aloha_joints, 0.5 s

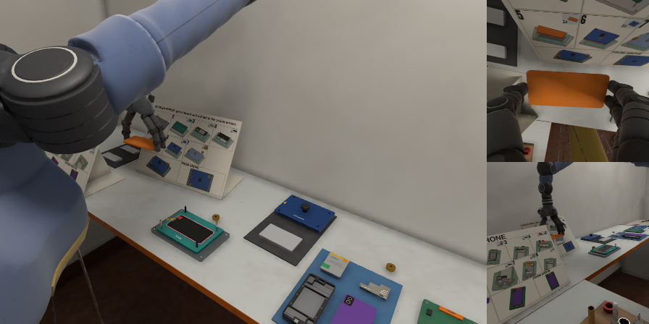R joints 113 27 -122 113 -65 11 -74, 698 -106 183, 0 -2 -100, -40 -92 1, 142, tips 0 -83 177, 15 81 179, -15 81 178. Torso joints 732. Base. Camera -387 -538 695, 88 4 -47, 7 -100 4
[1.976, 0.473, -2.122, 1.966, -1.126, 0.191, -1.299, 0.93, 0.000, -0.083, 0.177, 0.015, 0.081, 0.179, -0.015, 0.081, 0.178, 0.732, 0.000, 0.000, 0.000]

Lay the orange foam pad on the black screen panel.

[1.990, 0.576, -2.171, 2.156, -1.106, 0.100, -1.417, 0.83, 0.000, -0.075, 0.179, 0.015, 0.075, 0.180, -0.015, 0.075, 0.180, 0.731, 0.000, 0.000, 0.000]
